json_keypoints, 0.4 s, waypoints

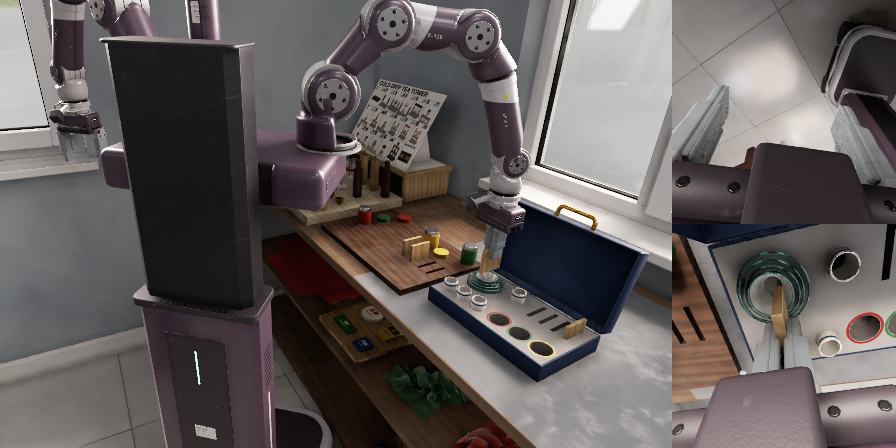R 186 -556 138, 1 0 -100, -73 -68 -1, 7. L 203 517 258, 0 0 -100, 0 -100 0, 94. Base. Camera -825 -400 645, 89 19 -42, 22 -97 3
{"right": {"points": [184.8, -556.2, 258.2, 195.6, -547.0, 138.3, 175.8, -565.2, 138.1]}, "left": {"points": [203.5, 516.8, 377.9, 203.4, 459.5, 258.0, 203.4, 573.5, 257.8]}, "base": [0.0, 0.0, 0.000]}

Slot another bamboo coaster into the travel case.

{"right": {"points": [84.9, -683.3, 249.3, 92.1, -676.6, 129.3, 77.5, -690.3, 129.4]}, "left": {"points": [203.2, 516.3, 378.1, 203.1, 459.2, 258.2, 203.1, 573.2, 258.1]}}
